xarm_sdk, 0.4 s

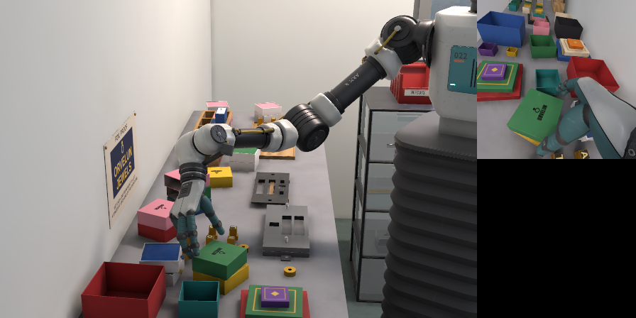R 579 -391 91, -4 42 -91, 100 10 0, 96, tips 15 -12 123, 23 105 124, 7 106 125, -10 40 66, -22 39 59. Base. Camera 1582 383 738, -78 -53 -34, -57 82 0
arm.set_servo_cartesian([578.9, -391.2, 91.5, -179.8, -25.2, 95.6])
arm.set_gripper_position(850)
arm.move_thumb(14.9, -12.4, 122.9)
arm.move_index(23.4, 105.4, 123.9)
arm.move_middle(6.7, 106.0, 125.1)
arm.move_ring(-10.2, 40.4, 65.8)
arm.move_little(-21.6, 39.3, 59.4)
base.move(0.0, 0.0, 0.0)

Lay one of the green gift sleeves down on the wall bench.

arm.set_servo_cartesian([579.0, -390.7, 69.7, -179.8, -25.2, 96.0])
arm.move_thumb(14.9, -11.9, 122.8)
arm.move_middle(6.6, 106.2, 125.0)
arm.move_ring(-10.2, 40.4, 66.0)
arm.move_little(-21.5, 39.6, 59.5)
base.move(0.1, 0.1, 0.0)
